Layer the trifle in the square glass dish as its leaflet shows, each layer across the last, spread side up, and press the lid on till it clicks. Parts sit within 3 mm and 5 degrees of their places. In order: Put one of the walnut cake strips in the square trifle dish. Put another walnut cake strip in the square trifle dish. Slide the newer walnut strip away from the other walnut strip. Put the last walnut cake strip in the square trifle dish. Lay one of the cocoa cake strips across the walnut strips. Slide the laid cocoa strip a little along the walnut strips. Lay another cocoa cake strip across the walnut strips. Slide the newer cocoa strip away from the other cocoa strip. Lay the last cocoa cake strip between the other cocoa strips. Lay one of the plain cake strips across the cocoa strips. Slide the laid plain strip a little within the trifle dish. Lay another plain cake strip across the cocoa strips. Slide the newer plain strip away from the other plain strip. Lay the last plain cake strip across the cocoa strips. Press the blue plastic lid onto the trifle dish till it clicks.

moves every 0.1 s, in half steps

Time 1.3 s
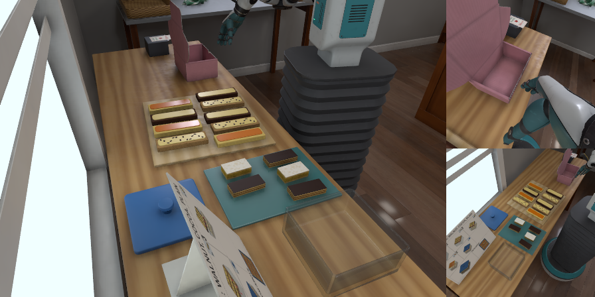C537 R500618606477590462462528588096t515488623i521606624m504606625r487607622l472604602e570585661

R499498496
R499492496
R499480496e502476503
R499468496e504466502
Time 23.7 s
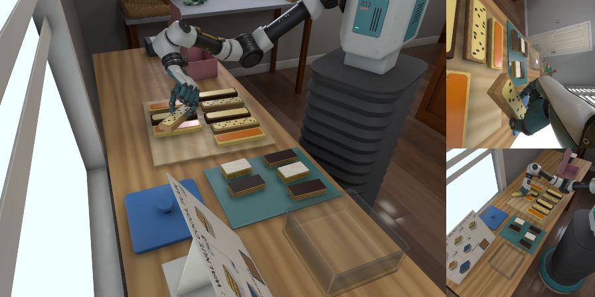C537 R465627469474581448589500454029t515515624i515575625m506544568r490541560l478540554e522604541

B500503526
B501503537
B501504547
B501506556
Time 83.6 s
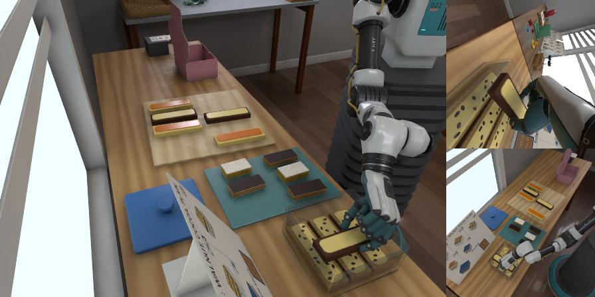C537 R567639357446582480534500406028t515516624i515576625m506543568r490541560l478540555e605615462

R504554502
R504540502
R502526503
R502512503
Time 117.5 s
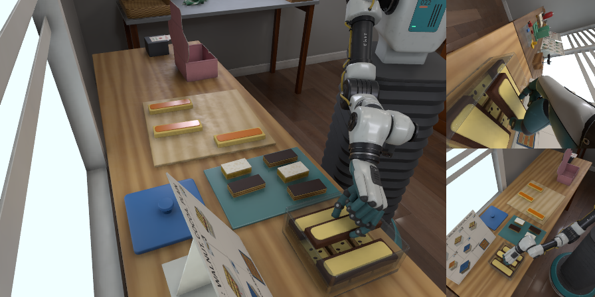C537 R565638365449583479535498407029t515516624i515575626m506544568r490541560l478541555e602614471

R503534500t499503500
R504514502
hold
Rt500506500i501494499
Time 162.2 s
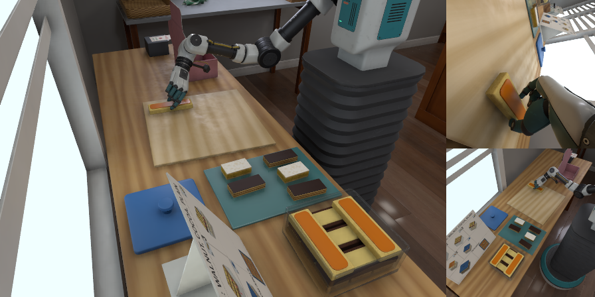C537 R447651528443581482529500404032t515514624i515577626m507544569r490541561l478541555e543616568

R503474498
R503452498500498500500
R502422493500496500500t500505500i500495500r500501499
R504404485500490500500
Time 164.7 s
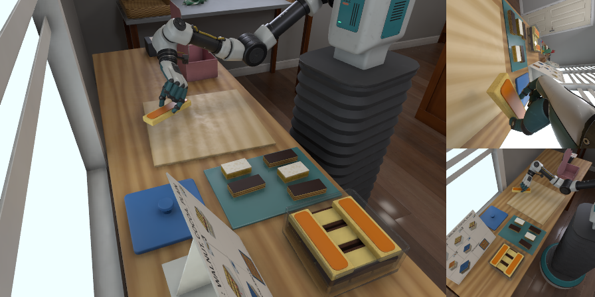C537 R455627475463580454578500437028t516516624i515575626m507544567r490542560l478541555e524603538

B501495570
B501495574
B502494578
B502494581
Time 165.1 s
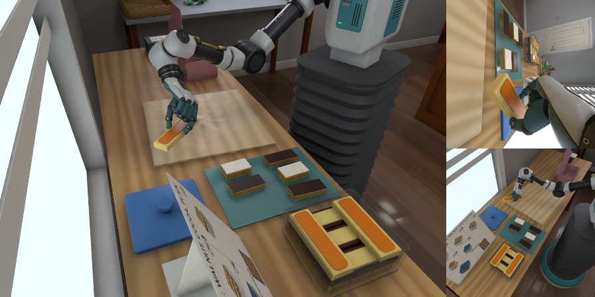C537 R467627444474580447589500455028t516516624i515575625m507544567r490542560l478541555e521603520

B502494582
B501494584
B501494584
B502494583
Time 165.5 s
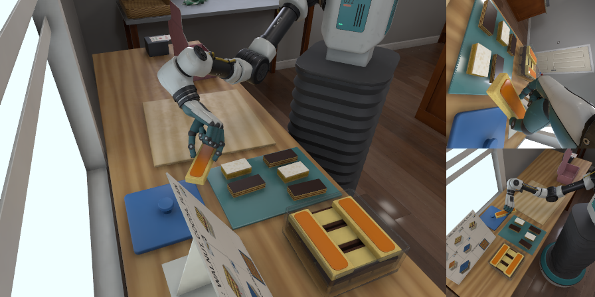C537 R489627412488580442598500479028t516516624i515575625m507544567r490542560l478541555e522603499

B502494581
B501494579
B501494576
B501495572
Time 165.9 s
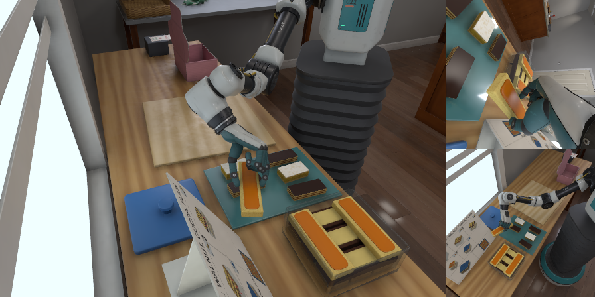C537 R517627387502580441600500503028t516516624i515575625m507544567r490542560l478541555e529603480

B501495567
B501495562
B501496556
B501496550
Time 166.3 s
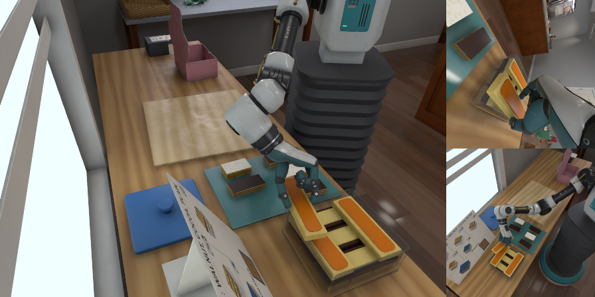C537 R543627373513581442598500522028t516516624i515575625m507544567r490542560l478541555e537603466

B501497543
B501497536
B501498527
B500499519
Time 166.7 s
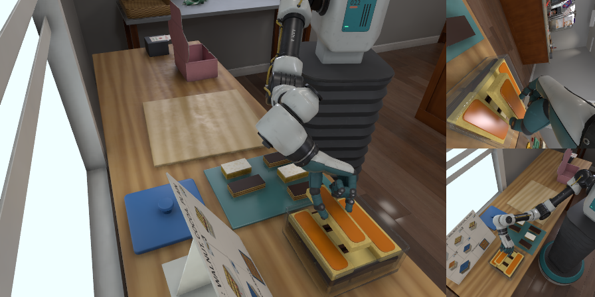C537 R559627367519580444595500532028t516516624i515575625m507544567r490542560l478541555e543603459

B500499511
hold
hold
hold
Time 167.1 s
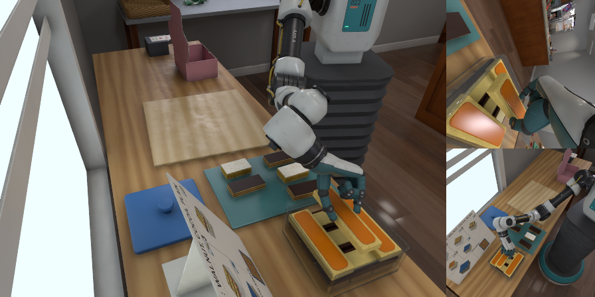C537 R562627366520580444594500534028t516516624i515575625m507544567r490542560l478541555e544603457

hold
hold
R510510503499500498500
R512524503498498497500
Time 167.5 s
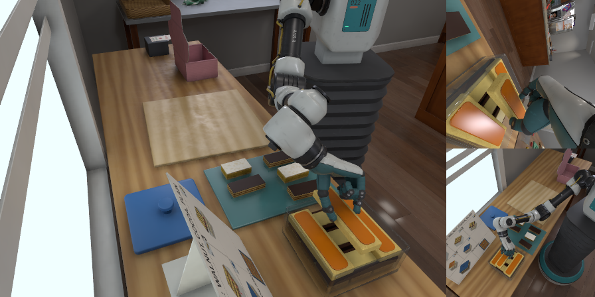C537 R562628366521580444594500534028t516516624i515575625m507544567r490542560l478541555e544603458

R512538503
R507538502
R504532502500500500500
R502522503
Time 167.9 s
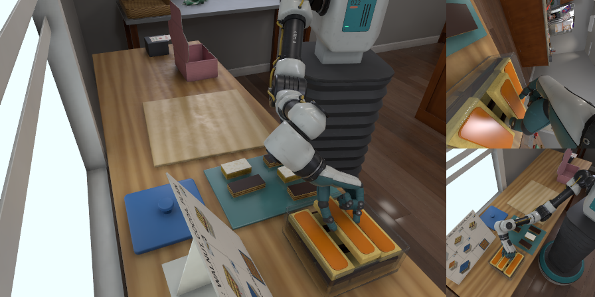C537 R564636366522580444594498535028t516516624i515575625m507544567r490542560l478541555e545605459

R502510503
hold
hold
hold
hold
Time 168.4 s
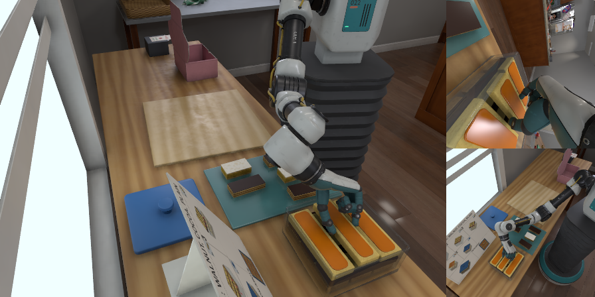C537 R564638366522580444594499535028t515516624i515575625m507544567r490542560l478541555e545605459

R501496502t499504500i500496500
Rt500501500i500499500
Rt500499500i500501500
Rt500497500i500503500
Rt500495500i500505500
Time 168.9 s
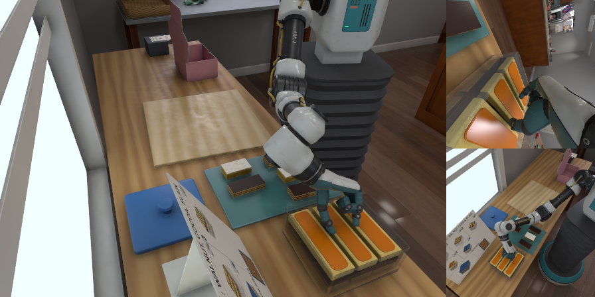C537 R564638366522580444594499535031t515514624i515577626m507544567r490542560l478541555e545605459

Rt500496500i500506500m500500503r500500502l500500502
Rm500500505
Rm500500505
Rr500500502l500500501
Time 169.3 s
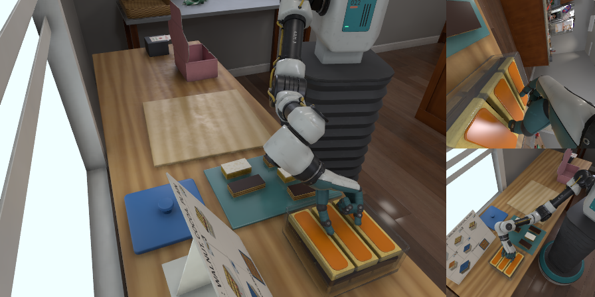C537 R564638366522580444594499535037t515511624i515582626m507544573r490541563l478541557e545605459

Rm500500502l500500501
Rr500500502
Rr500500502
Rl501499501
Rr500499501
hold
Rr500499501l500499501
R504496502
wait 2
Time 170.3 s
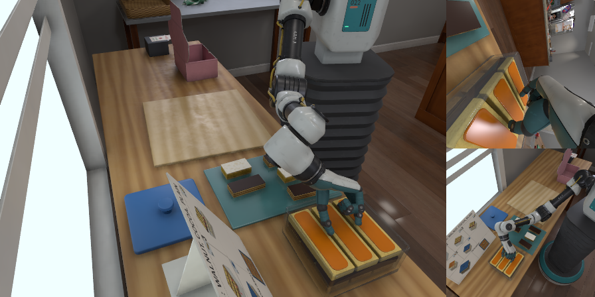C537 R564638366522580444594499535037t515511624i515582626m507544574r490540566l478539560e545605459

hold
R500476503
R492456506500502500500
R461450514500510503500
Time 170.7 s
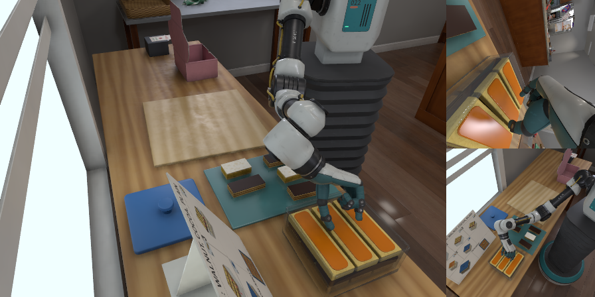C537 R563633366521580443594499534037t515511624i515582626m507544574r490540566l478539560e544605459

R427462526501518502500
R403482534501522502500
R396498534500522500500
R394508535500524500500
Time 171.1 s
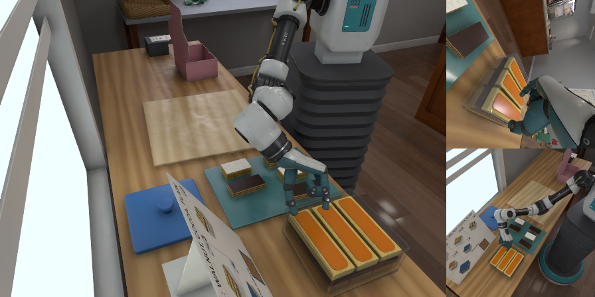C537 R542631372512580441598499519037t515511624i515582626m507544574r490540566l478539560e531609466

R395510533500524500500
R398512533501524502500
R398510533501524502500
R396512534502524499500
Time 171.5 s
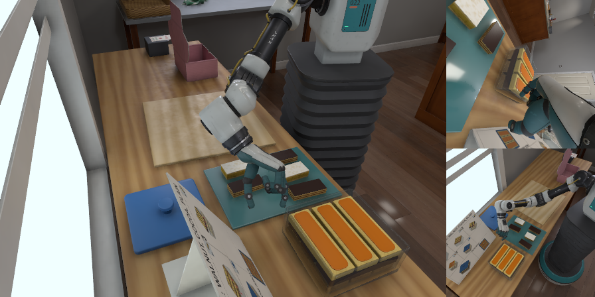C537 R520633379501581441600500502037t515511624i515582626m507544574r490540566l478539560e515609478

R398510533500522500500
R394512535500524500500
R394510535500524500500
R394512535501524502500
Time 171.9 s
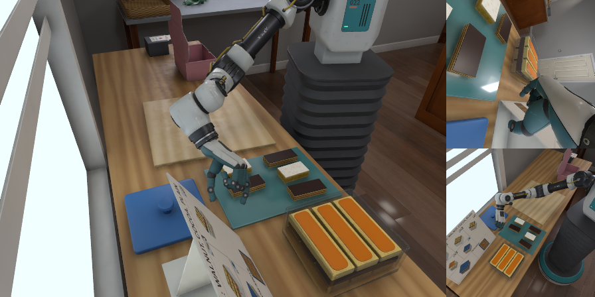C537 R498636386492581442599499485037t515511624i515582626m507544574r490540566l478539560e501604489

R396512531501524502500
R396512531500524500500
R396510531500524500500
R402512532500522500500
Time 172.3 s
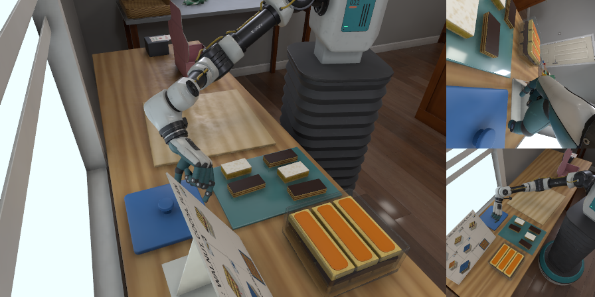C537 R476640392482581445595499469037t515511624i515582626m507544574r490540566l478539560e492597496

R411514531500520500500
R431516524498516501500
R452516516495512504500
R479510508
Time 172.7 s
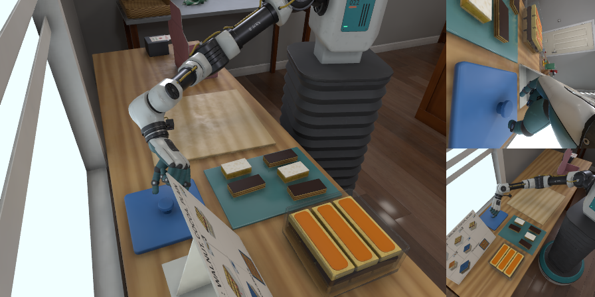C537 R462643396476580445591499459037t515511624i515582626m507544574r490540566l478539560e489594499

hold
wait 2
R502496503
R500504500
R498516497501502502500
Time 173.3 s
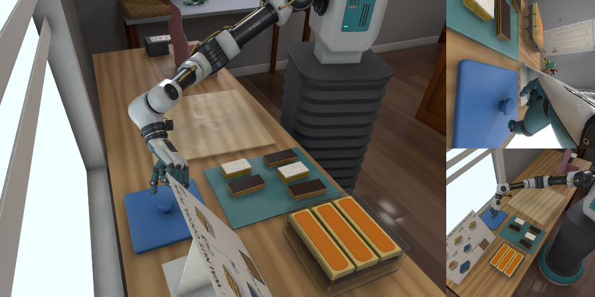C537 R461644396476580445591500459037t515511624i515582626m507544574r490540566l478539560e489594499

R499526496
R502530496
R503528500
R504526502
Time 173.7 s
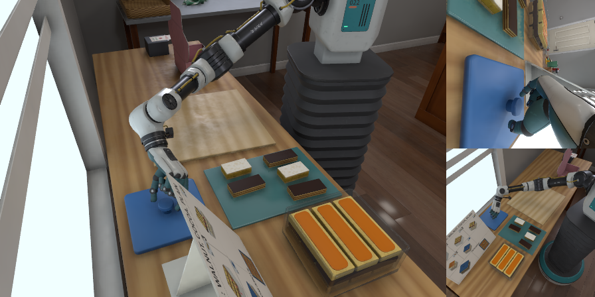C537 R461651395475580446591500458037t515511624i515582626m507544574r490540566l478539560e492597495

R502518503
R504508502
hold
hold
Rt500505500i500496500
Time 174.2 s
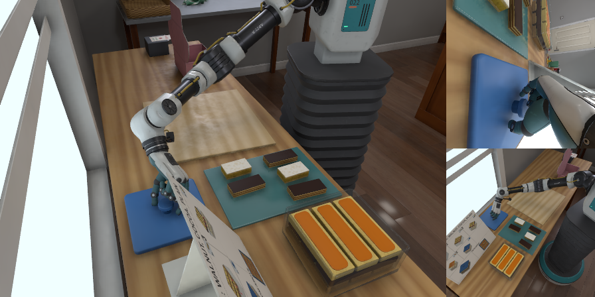C537 R461654395475580446591500458037t515511624i515582626m507544574r490540566l478539560e493598494

hold
Rt500505500i500495500
Rt500504500i500495500
Ri500495500
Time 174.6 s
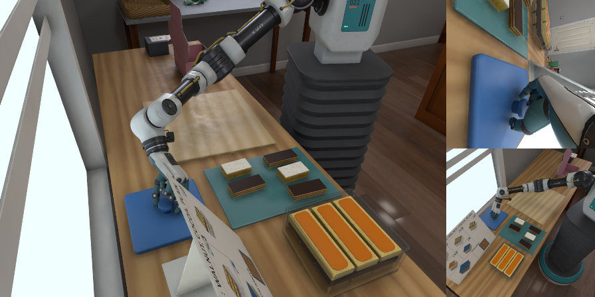C537 R461654395475580446591500458029t515516624i515577626m507544574r490540566l478539560e493598494

Rt500504500i500494500
Rt500504500i500494500
Rt500504500i500494500
Rt500504500i500493500
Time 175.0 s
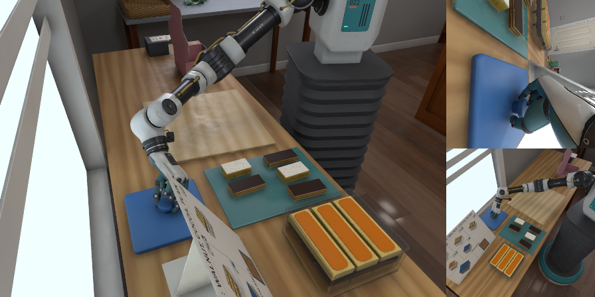C537 R461653395475580446591500458022t515520624i515571626m507544574r490540566l478539560e493598494

Rt500504500i500493500
Rt499504500i500493500
Rt500504500i500498499
Ri501494498
Rt501510498i502488497m500500498r500500497l501501498
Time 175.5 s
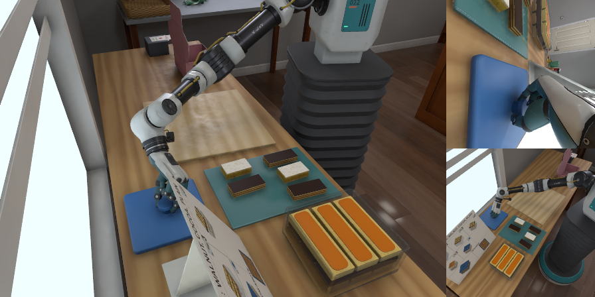C537 R461654395475580446591500458016t515524625i515566626m507544574r490540566l478539560e493598494

R503492500t501512497i502485496m500500497
R504474502t501507498i501491498m500500497r500500497l501501497
R504450502m500500497r500500497
R505420506500496500500m500500497r500500497l500500498
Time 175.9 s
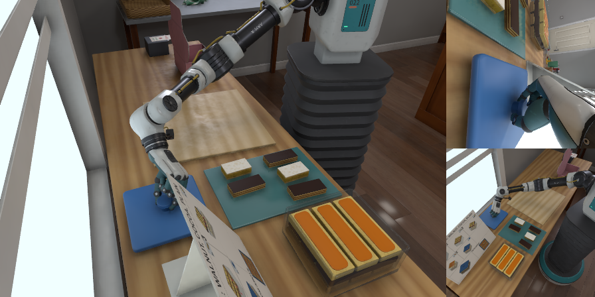C537 R461650395475580446591500458015t516524624i515564626m507544571r490540563l479540556e492596496

R505396511500492500500t500508499m500500497r500500497l500500498
R514388522500482500500t500510498i501490497m500500497r500500497l500500498
R522400533500474500500t500512497i502488496m500500497l500501498
R528420541500466500500t500514497i502486496m500500497r500501497l500501498
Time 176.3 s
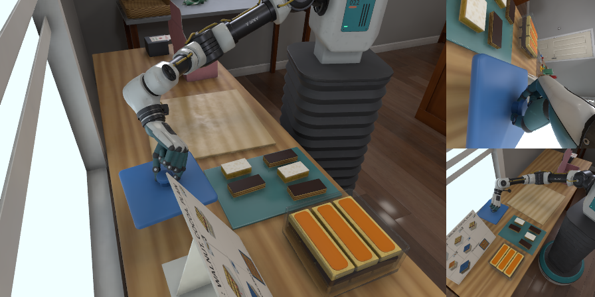C537 R464630399481580444595501468015t516524624i515563625m507544567r491540559l479540554e484586502

R530440545500462500500t501515496i503485495m500500497l500501498
R533456545499460498500t501517496i502483495l500501498
R539466543499460498500m500501498r499501499
R561472532500462500500
